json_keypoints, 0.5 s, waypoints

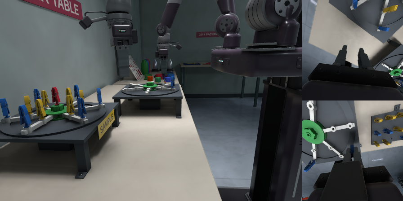R 364 -297 174, 0 0 -100, -2 -100 0, 11. L 474 233 234, -1 0 -100, 37 -93 0, 36. Base. Camera 347 750 291, 9 -96 -27, -100 -8 -3
{"right": {"points": [363.5, -296.7, 294.4, 364.1, -281.8, 174.4, 363.5, -312.5, 174.5]}, "left": {"points": [474.6, 232.9, 354.0, 484.2, 206.7, 233.9, 463.2, 259.0, 234.0]}, "base": [0.0, 0.0, 0.000]}

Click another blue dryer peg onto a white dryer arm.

{"right": {"points": [418.3, -102.2, 313.7, 418.8, -91.1, 193.8, 418.4, -111.1, 193.6]}, "left": {"points": [474.6, 233.5, 353.8, 484.3, 207.1, 233.8, 463.2, 259.4, 233.8]}, "base": [0.1, 0.1, 0.000]}
